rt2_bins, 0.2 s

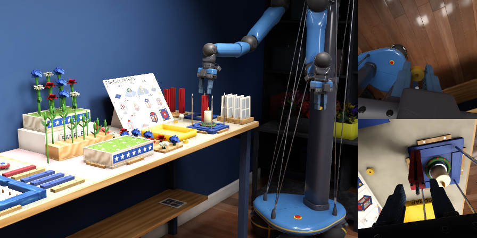R 646 79 1032, 14 11 -98, -64 77 0, 42. L 219 532 1008, 2 6 -100, 99 10 3, 24. Base. Camera 1446 2546 1425, -25 -95 -21, -97 26 0

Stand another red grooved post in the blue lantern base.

0 131 111 153 128 128 128 141 128 128 128 128 128 128 254 128 128 128
